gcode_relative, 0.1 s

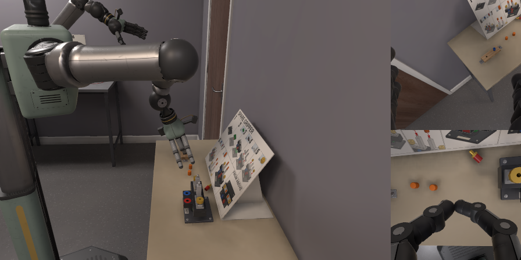R 475 -225 168, 40 -6 -91, -36 -93 -10, 0, tips 0 -11 143, 23 96 135, 0 5 145, -23 96 135. L 449 309 528, 61 -56 -56, -79 -48 -38, 126, tips 0 76 145, 23 -74 147, 0 -74 147, -23 -74 147. Camera 77 -1025 657, 44 80 -41, 88 -47 3

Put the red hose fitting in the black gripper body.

T1 G91 G1 X-9.6 Y-21.1 Z-1.2 A-0.7 B0.5 C-0.5 S0.0
T1 M100 (thumb) 0.0 -13.0 7.6
T1 M100 (index) 0.0 5.0 -3.7
T1 M100 (middle) 0.0 22.0 12.9
T1 M100 (ring) 0.0 4.5 -4.1
T2 G91 G1 X-0.1 Y-0.5 Z0.2
